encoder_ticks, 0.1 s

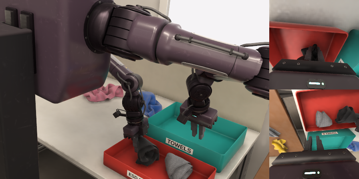R joints 68 81 -90 127 -58 -29 128, 405 -298 1042, 34 0 -94, 0 100 0, 14. L joints 68 5 -116 75 -46 -17 68, 417 -58 863, 10 -17 -98, 100 1 10, 15. Torso joints 914. Base. Camera -434 -608 1551, 75 53 -39, 60 -80 8
2816,2970,1026,3496,1394,1716,3500,14,2818,2106,729,2900,1527,1860,2820,15,914,0,0,2048

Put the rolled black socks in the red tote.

2816,2970,1026,3496,1394,1716,3500,14,2815,2105,721,2907,1548,1823,2822,10,914,0,0,2048
